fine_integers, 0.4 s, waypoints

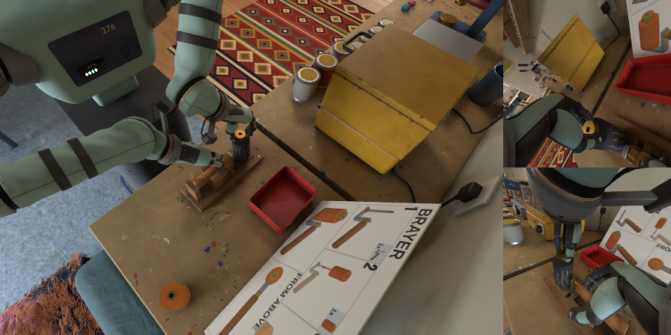R 434 39 99, -27 46 -84, 92 38 -9, 40, tips 13 13 104, 18 65 105, 4 65 105. L 458 127 119, -1 0 -100, -33 -95 0, 20, tips 13 -23 104, 18 -54 105, 3 -56 105. Base. Camera 735 -135 644, -32 36 -88, 70 71 4
43375,3902,9936,-14781,-21490,-3194,3962,1309,1283,10442,1774,6489,10540,357,6520,10490,45803,12739,11898,30959,-5202,-81,1958,1341,-2318,10415,1780,-5424,10476,308,-5647,10512,0,0,0

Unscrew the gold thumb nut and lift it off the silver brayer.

43454,4111,9943,-14799,-21501,-3173,3993,1314,1275,10441,1771,6510,10542,353,6529,10495,45895,12913,11947,31088,-4390,-101,2620,1330,-1954,10435,1781,-5796,10475,312,-6026,10506,-5,-7,-4
